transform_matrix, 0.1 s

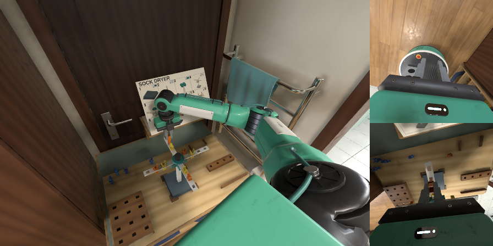R 603 -324 1082, 0 0 -100, -19 -98 0, 11. L 5 401 704, 0 0 -100, 100 3 0, 30. Base. Head -38 42. Camera 119 -52 1657, 59 -46 -66, -61 -79 0
right matrix: 0.982 -0.191 0.003 0.603 -0.191 -0.982 0.000 -0.324 0.003 -0.001 -1.000 1.082; gripper: 0.011
left matrix: -0.028 1.000 -0.002 0.005 1.000 0.028 -0.002 0.401 -0.002 -0.002 -1.000 0.704; gripper: 0.030
base: 0.000 0.000 0.000
head: -0.656 0.725

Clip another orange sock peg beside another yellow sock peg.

right matrix: 0.981 -0.192 0.003 0.604 -0.192 -0.981 0.001 -0.324 0.003 -0.001 -1.000 1.067; gripper: 0.007
head: -0.655 0.726
